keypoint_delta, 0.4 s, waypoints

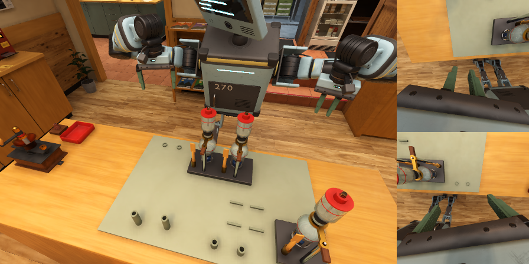R -162 377 680, 1 100 -6, -100 1 -3, 110. L 436 410 547, -1 100 0, -85 -1 52, 26. Base. Camera 750, -1 68 73, 100 1 0

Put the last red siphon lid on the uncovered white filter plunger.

R461529515498500511498500511 L500500500499500499499500499 B500500500
